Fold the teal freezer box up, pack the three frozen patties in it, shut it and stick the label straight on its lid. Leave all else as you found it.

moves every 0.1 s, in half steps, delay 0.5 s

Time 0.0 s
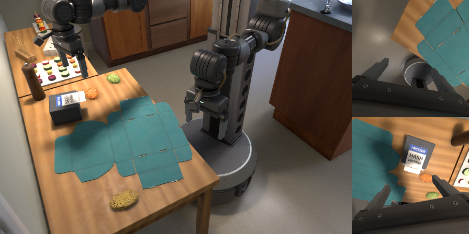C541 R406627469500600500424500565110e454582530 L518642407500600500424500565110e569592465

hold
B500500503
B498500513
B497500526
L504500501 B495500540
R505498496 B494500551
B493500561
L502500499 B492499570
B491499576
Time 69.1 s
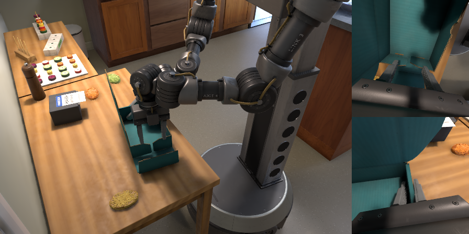C541 R449670456431571489465480591025e520614522 L477659412501599487596503529063e550609409

R491512497475502502500 L504486499499498503500
R492508496468502500500e512504547 L503478497498488513500
R492508496468502500500 L501474497498478526500
R491510499477502501500 L503478495500470532500
L502482493503470533500
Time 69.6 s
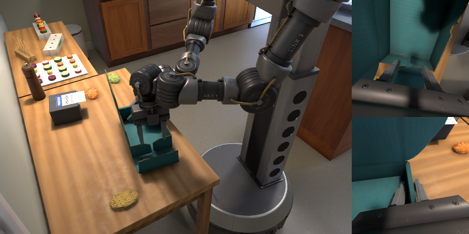C541 R449670456431572490465480591024e520614523 L477659412501599487596502529063e551609409

L500488487505472532500
L501492483505472532500
L499496479506472530500
R492514503 L499498479508474529490
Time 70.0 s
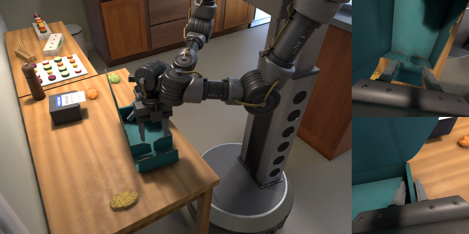C541 R450669454435572478465498594025e522615529 L479655412492599486592513538064e558612407

L499500479511474528500
L499502479513474525500
L499504479513474525500
L499504477512476523500
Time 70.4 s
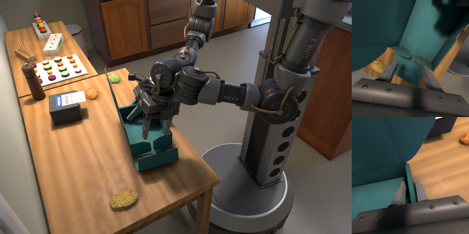C541 R449669454435572476466500594025e522614530 L480652409474595485577530556064e567613396

L499504477513478521500
L499504477517478520500
L499506479518478517500
L497508480518478515500
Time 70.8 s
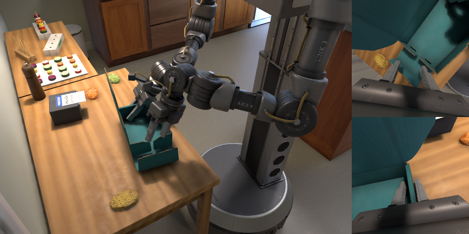C541 R449669454435572476466500594025e522614530 L480651405460590485560538570054e573610382

L496510482519478513500
L498514482518478511500
L497516484520478508500
L496520487518478504500
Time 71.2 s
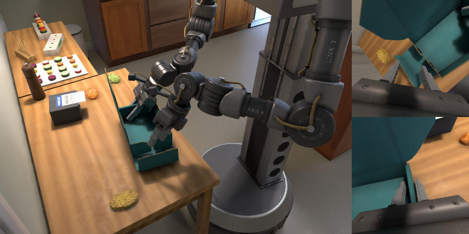C541 R449669454435572476466500594025e522614530 L480651401449585486542538582054e578607372

L495520491520478502500
L494522496522476501500
L495522497523476499500
L493524498521476495500
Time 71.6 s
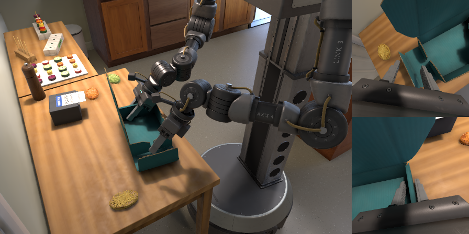C541 R449669454435572476466500594025e522614530 L481653397444582489526530592054e583608373

L493522498521476493500
L494524500520476491500
L496524499521476489500
L496524499521476487500
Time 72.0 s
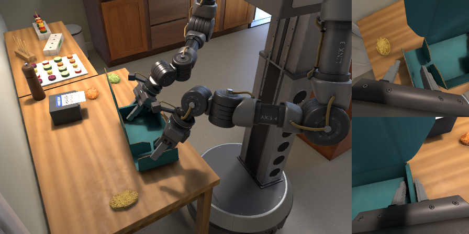C541 R449669454435572476466500594025e522614530 L480657396444582491510517598054e585610380

L496522499520474485500
L494522500520474483500
L494522500519474481500
L496524501516478480500
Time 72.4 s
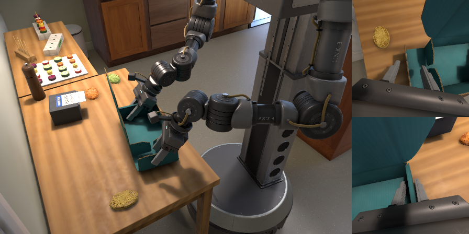C541 R449669454435572476466500594025e522614530 L479661396448586495495503600054e583613390

L497524503513486477500
L498522501508494474500
L496518501507498472500
L496516501506500473488
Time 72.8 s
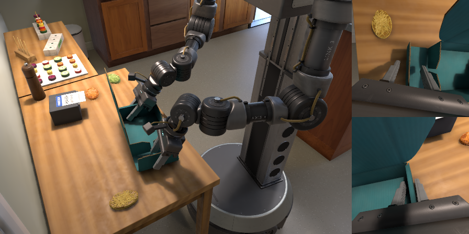C541 R449669454435572476466500594025e522614530 L479665396458591499477490597054e577615401

L496516501504500480500
L497518499
L500516500
hold
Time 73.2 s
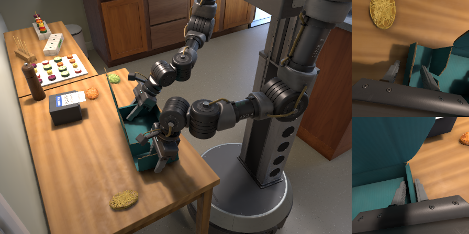C541 R449669454435572476466500594025e522614530 L479669396472596504467487594054e567614407

hold
hold
hold
L494506508
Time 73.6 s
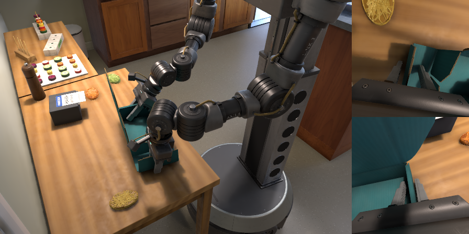C541 R449669454435572476466500594025e522614530 L479672396483598506466488593042e562613407

L491508518
L487508525
L487506525
L490502520
L494496513503500503500
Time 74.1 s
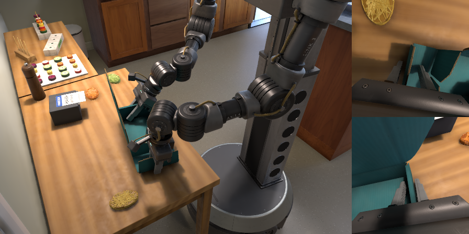C541 R449669454435572476466500594025e522614529 L479672396483598506466489593042e562613407

L492486509504490511500
L492476507503478520500
L490472508503470527500
L488468508504468530500e556510490
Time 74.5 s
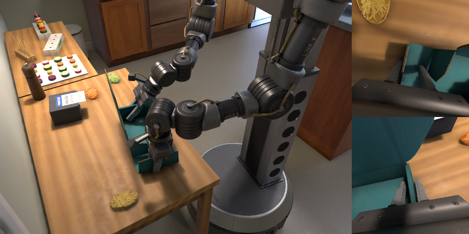C541 R449669454435572476466500594025e522614530 L477672399484599505465490593043e561612406

L486466513506468530500
L485464518506468530503
L480462528508468531500
L475460534509470533520
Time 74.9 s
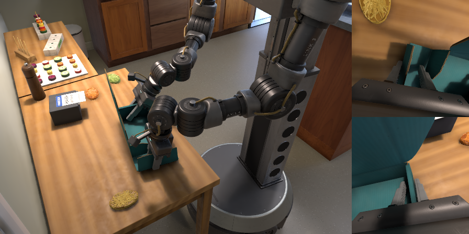C541 R449669454435572476465500594025e522614530 L477669399475597503458486590043e567614407

L472462537511470532500
L475466534512470530517
L479470530513470532500
L486476526513472532500
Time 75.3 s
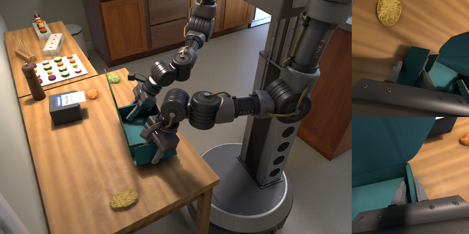C541 R449669454435572476465500594025e522614530 L475663401457590498444475579047e576615403

L492490522513472533500
L498504518515474531500
L499508511511484521500
hold
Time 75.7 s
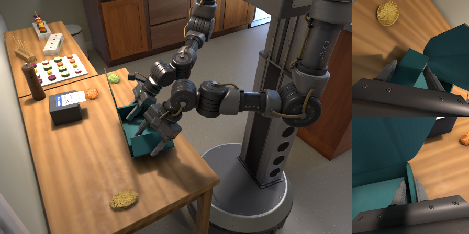C541 R449669454435572476465500594025e522614530 L471655406441580493436459564078e580615401

hold
L496502501500498500471
hold
hold
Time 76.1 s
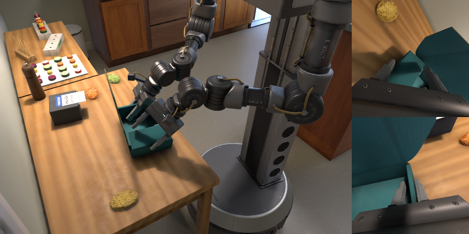C541 R449669454435572476465500594025e522614530 L470654410427567487436441549078e585615406

L496500501
hold
hold
hold
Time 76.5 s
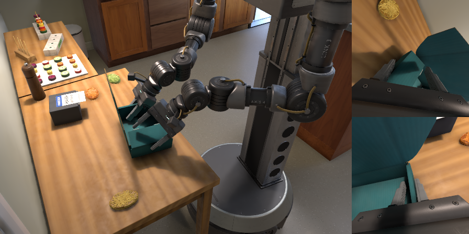C541 R449669454435572476465500594025e522614530 L470654410426566486437439547072e586615407

hold
L496504501493504498500
L496510501486508496500
L494512502481510494500
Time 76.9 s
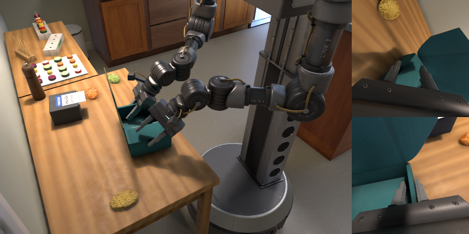C541 R449669454435572476465500594025e522614530 L470654410426566486437439547049e586615407

L494512500481510494500
L492512501483510493500
L492514501481510494500
L492516503480510492500
L492516503480510492495
L492516503482510491500
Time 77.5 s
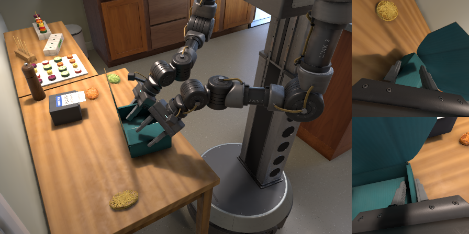C541 R449669454435572476465500594025e522614530 L469655410427567484437445555049e584615406

L492516501480512492500
L494516500480512492500
L493516498480512492492
L491518497480516490500
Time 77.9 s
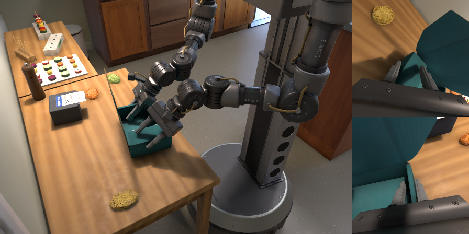C541 R449669454435572476465500594025e522614530 L469658411429568480439456566049e580615406

L489522493477522489490
L488524489475524489500
L488524489475526489492
L487524487475526487500
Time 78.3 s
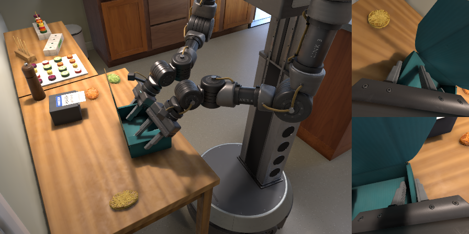C541 R449669454435572476465500594025e522614530 L468660411431568476443468576038e577615405

L487526486475526487500
L490524484482516491500
L495518485492506494500
hold
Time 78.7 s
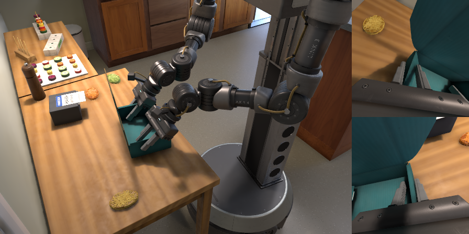C541 R449669454435572476465500594025e522614530 L466664410432569476453484587021e573614401

hold
hold
hold
hold
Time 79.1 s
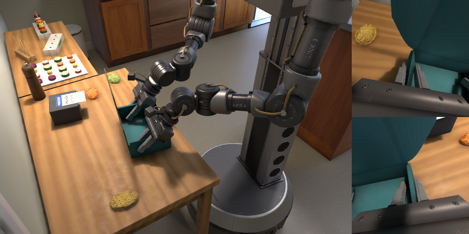C541 R449669454435572476466500594025e522614530 L464666409432570477466499594020e571614398

hold
hold
hold
hold
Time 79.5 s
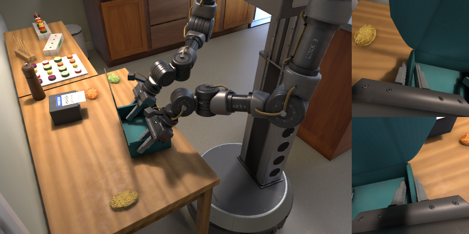C541 R449669454435572476466500594025e522614530 L464666409432570477467499594020e571614398

hold
hold
hold
hold
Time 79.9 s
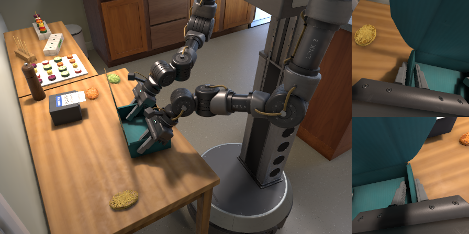C541 R449669454435572476466500594025e522614530 L464666409432570477467499594020e571614398

hold
L497506491497498499497
L499506490490500495496e485496494
L499504490483502493500
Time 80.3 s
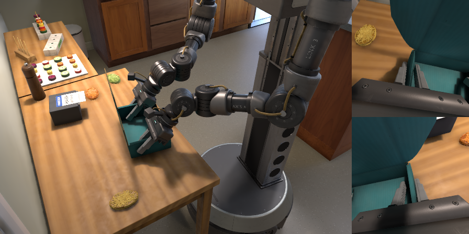C541 R449669454435572476466500594025e522614530 L464666409433570477467499594019e571614398

L498508488485500494497
L499516490492498496500
L497526491
L499536490495498497500
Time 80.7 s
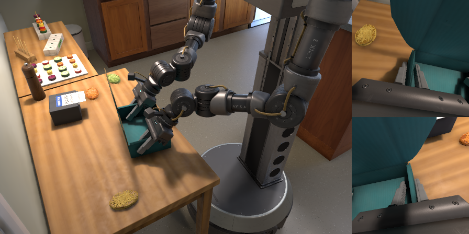C541 R449669454435572476466500594025e522614530 L464666409433570476467500594020e570614398

L499542490490498495500
L500544487484498491500
L500544487480498490500
L500542487478500492500
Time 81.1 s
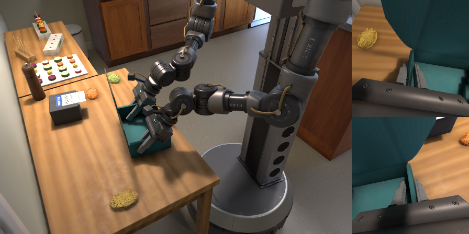C541 R449669454435572476466500594025e522614530 L465667409434570473468507595016e568613398

L497540491482502498500
L497538491489502499509
hold
hold
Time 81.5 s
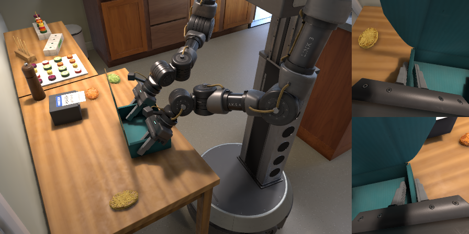C541 R449669454434572476466500594025e522614529 L465669408436570468468513594016e565613400

hold
hold
hold
hold
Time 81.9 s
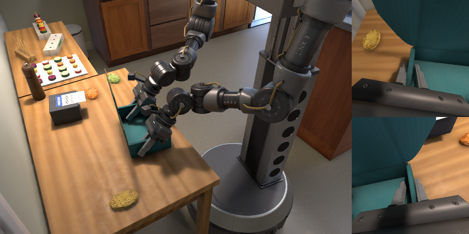C541 R449669454434571476465500594025e522614529 L465669408438570464469520593017e563612401

hold
L493530492494498508500
hold
hold
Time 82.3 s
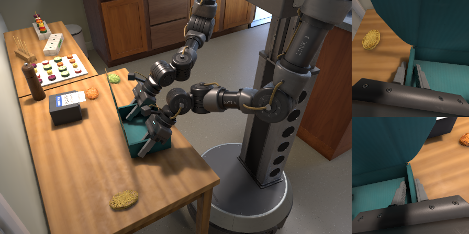C541 R449669454434572476465500594025e522614530 L465670408440571464469521593026e563612401

R494520508506502506500 L493498492495498510516
R492526515511504509500 L495468491
R492526515 L498446494496502518500
R494524513503502508500 L502436499499508523500e529500461
L506440500505518528500e548498435
L503444495507526527500
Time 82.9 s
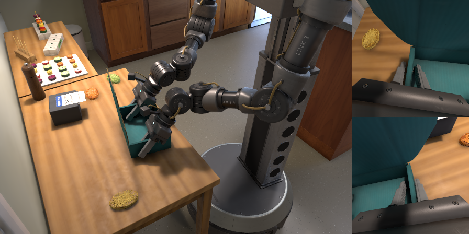C541 R449669454434572476466499594025e522614529 L465670408441572464470521593026e563612401

L500450481508534525500
R495522504 L496456470508536523460
L491468454508536518460
L485482450509534514460
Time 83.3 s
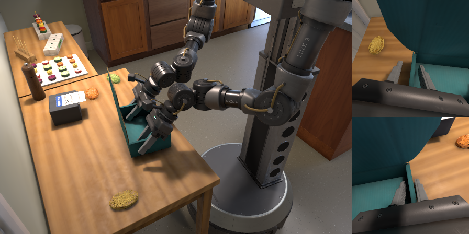C541 R449670456433572481467493594025e521614528 L466660407433566466471519594042e568613394

L474490448508536510466
L464496455508536506500
L451498472507536502500
L442500490508534499500
